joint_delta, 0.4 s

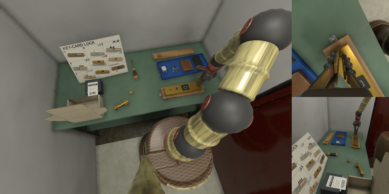R joints 38 18 39 95 1 27 80, 434 -316 74, 0 0 -100, -88 48 0, 7. Torso joints 322. Base. Camera 35 178 939, 38 -6 -92, -17 -99 0

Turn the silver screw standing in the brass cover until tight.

R500502499498501500828493 B500500500
